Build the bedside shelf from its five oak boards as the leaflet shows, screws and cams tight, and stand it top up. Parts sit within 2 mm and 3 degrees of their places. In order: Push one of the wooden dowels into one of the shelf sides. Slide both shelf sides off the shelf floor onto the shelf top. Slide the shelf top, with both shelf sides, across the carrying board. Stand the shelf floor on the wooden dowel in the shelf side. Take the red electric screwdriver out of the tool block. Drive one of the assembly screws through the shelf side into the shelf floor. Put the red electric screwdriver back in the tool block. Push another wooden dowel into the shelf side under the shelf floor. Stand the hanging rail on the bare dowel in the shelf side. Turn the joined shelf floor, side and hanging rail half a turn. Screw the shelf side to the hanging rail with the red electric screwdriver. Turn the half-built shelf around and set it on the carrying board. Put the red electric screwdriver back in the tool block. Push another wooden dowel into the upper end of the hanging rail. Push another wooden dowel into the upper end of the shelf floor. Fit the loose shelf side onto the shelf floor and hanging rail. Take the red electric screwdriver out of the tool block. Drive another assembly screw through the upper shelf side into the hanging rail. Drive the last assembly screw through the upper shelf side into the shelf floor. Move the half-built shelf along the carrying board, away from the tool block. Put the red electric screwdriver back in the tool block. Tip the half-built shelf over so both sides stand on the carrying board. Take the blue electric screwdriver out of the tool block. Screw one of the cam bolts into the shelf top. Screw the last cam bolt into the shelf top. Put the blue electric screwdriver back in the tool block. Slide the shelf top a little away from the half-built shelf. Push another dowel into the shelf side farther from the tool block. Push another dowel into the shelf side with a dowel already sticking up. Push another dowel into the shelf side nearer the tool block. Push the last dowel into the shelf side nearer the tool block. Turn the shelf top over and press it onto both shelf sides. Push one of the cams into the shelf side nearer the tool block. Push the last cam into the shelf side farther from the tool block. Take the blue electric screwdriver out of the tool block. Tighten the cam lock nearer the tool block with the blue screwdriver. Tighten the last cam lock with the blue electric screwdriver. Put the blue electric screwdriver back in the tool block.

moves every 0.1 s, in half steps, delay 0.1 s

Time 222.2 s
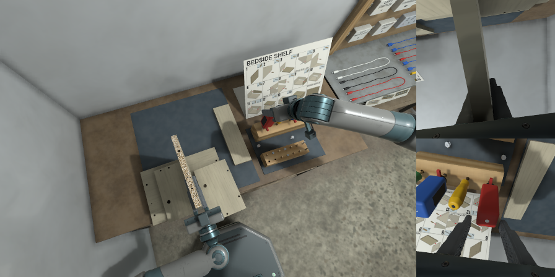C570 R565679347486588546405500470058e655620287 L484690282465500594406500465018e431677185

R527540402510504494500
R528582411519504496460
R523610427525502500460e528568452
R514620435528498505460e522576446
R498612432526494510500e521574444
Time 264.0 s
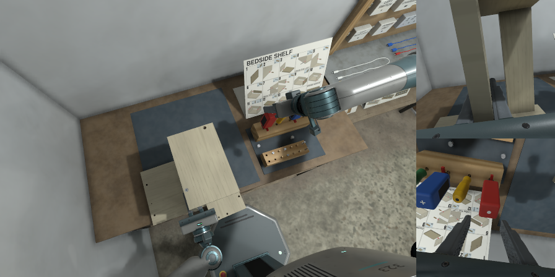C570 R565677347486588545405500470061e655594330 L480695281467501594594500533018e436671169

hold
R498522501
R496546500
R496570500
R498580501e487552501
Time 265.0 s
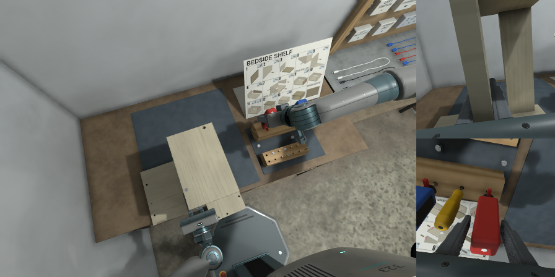C570 R564700348486588545405500470061e651609329 L480695281467501594594500533018e436672169

hold
R501502497
hold
R501498497500500500460
R501498497500500500460
R501498497500500500460
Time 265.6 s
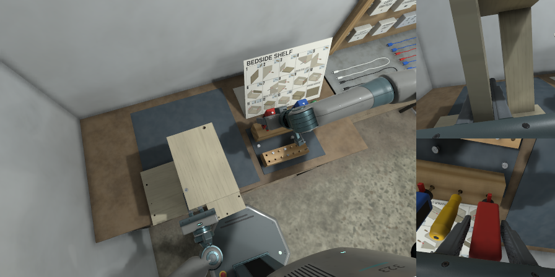C570 R564703348486588545405500470045e651611329 L480695281467501594594500533018e436672169

R499498498500500500490
R499498498500500500490
R501498497498500501490
hold
hold
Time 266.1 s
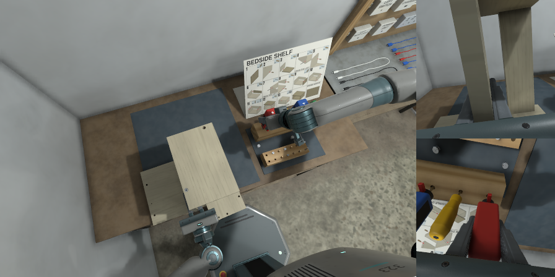C570 R564703348486588545405500470042e651611329 L480695281467501594594500533018e436672169

hold
hold
hold
hold
R501474497
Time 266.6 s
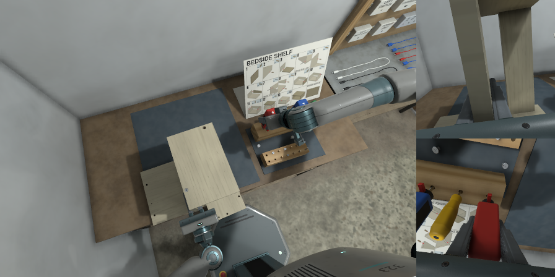C570 R564703348486588545405500470042e651611329 L480694281467501594594500533018e436672169

R501450497e506466503
R499418498e510444506
R501402497501500502500e509436504
R501404497
R503416496
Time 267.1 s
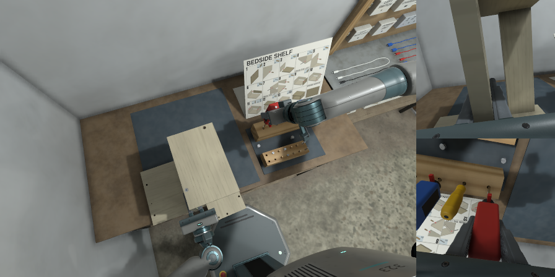C570 R564687348485588545405500470042e653600330 L480694281467500594594500533018e436671169

R503432494499502498500
R507444487496504497500
R517462461488514491500
R530480430479526487500e469478510
R541492397474540478500e442482519
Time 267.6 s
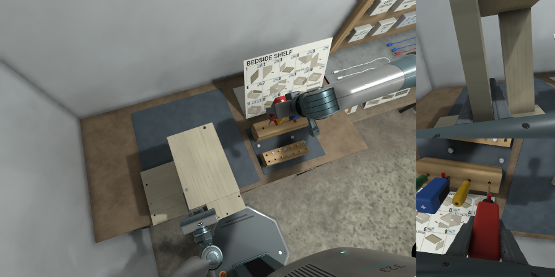C570 R567677342492591540403502477042e652594331 L480694281467500594594500533018e436671169

R548494381475552473500e423490523
R545492385486562471500e414502526
R539490402499568478500e409508522
R531494432512570489500 Le495498507
R523500459523566501500
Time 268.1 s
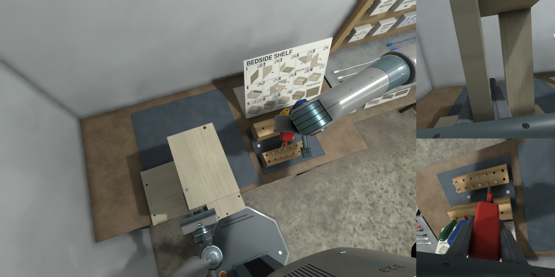C570 R575676321522593529404516521042e636594335 L480694281467500595595500533018e436672170

R516510480533558509500
R511524491537548516500 L502500499
R507538496528532514500
R503548498
R501538497
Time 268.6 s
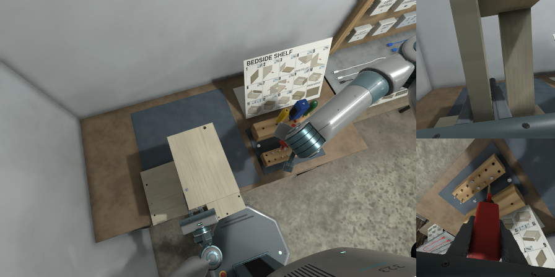C570 R578682319526588540415501553042e630603335 L480694281468500595595500532018e436671170

hold
hold
hold
hold
R501504497501500502500
R501512497
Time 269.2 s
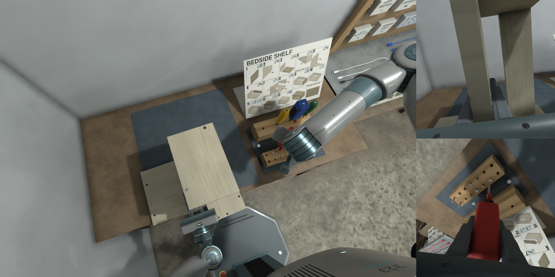C570 R578685319525588540415500553042e630605335 L480694281468500595595500532018e436671170

R501520497
R501520497
R501518497
R501514497
R502512499
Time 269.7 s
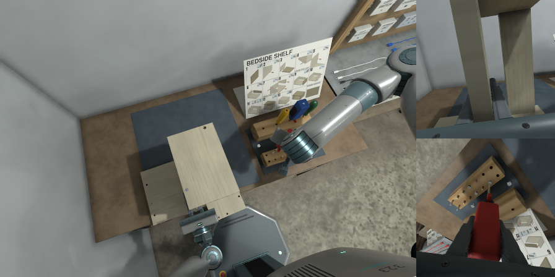C570 R578690319525588541415500553042e630609334 L480694281468500595595500532018e436671170

R502510499
hold
hold
hold
hold
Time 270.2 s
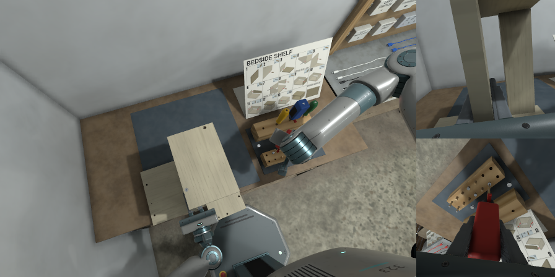C570 R578691319525588541415500553042e630610334 L480694281468499595595500532018e436671170

hold
hold
hold
R503498496
hold
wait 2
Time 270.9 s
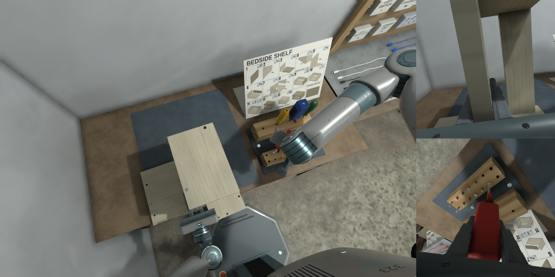C570 R578691318525588541415499553042e630610334 L480694281468499595595500532018e436671170

R502490499
R501484497
R499474498e497478504
R501470497e495474503
R499464498
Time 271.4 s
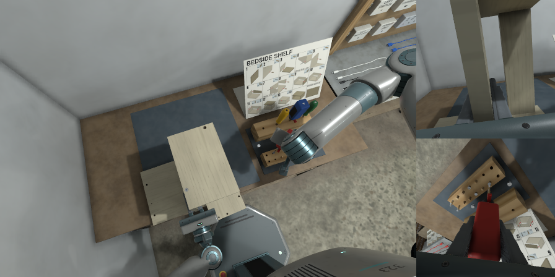C570 R578689319525588541415500553042e630607334 L480694281468499595595500532018e436671170

R501460497
R501458497
R502456499
R502450499
R502448499
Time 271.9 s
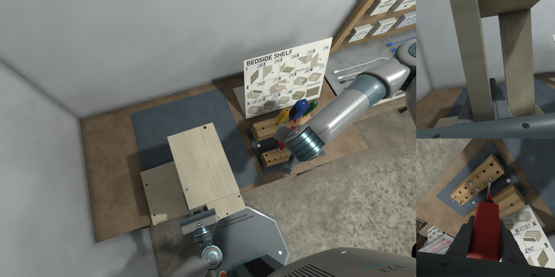C570 R578680319525588541415500553042e631601335 L480694281468499595595500532018e436671170

R501462497
R501478497
hold
hold
hold
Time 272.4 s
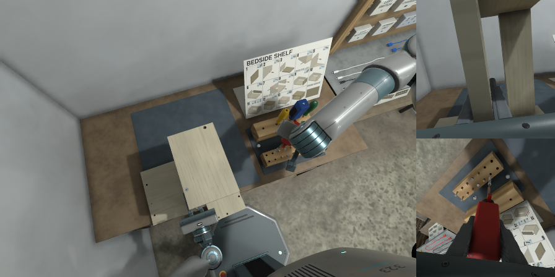C570 R578675319525588541415500553042e631599335 L480694281468499595595500532018e436671170

hold
R493478499500498500500e489460504
R479456503498494501500e482426505
R446434510492484502500e472412504
R415424516485472502500e471420502
R392416520483462503500e462428498
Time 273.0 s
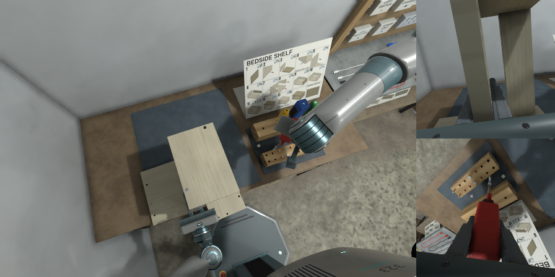C570 R570666320521590539411501546042e626586336 L480694281468499595595500532018e436671170

R380410519484454504500e462436498
R379402513490446506500e463436496
R382396507494438506500e464434493
R389388503502434503500e462430489
R397380501509432500500e459424484
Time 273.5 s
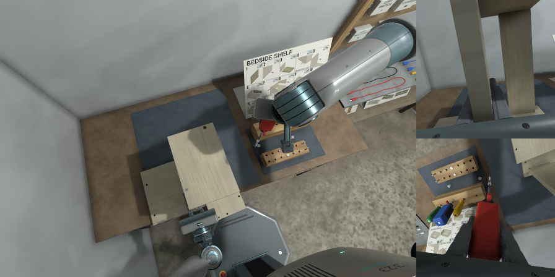C570 R544645323504593536400502506042e617571334 L480694281468499595595500532018e436671170

R403374504515434494500e454418480
R409372505519438489500e452416476
R409372505519444489500e448420472
R407374502517448490500e448426469
R400380494511452496500e452440472
